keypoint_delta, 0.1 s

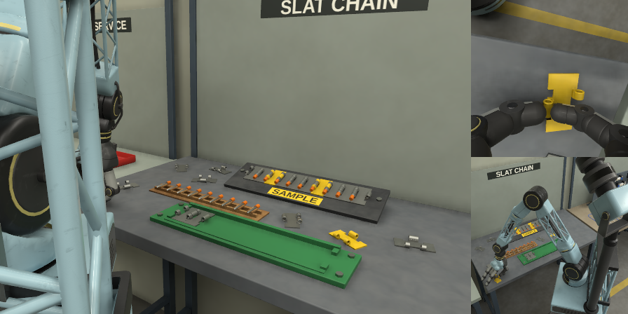R -391 382 938, -19 98 8, -89 -21 41, 4, tips 0 -16 158, 30 112 167, 0 11 161, -30 112 167. Camera 394, 1 26 96, 100 -2 0

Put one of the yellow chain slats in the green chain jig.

R500500500496499502504501498t500516489i500492505m500474482r500492505
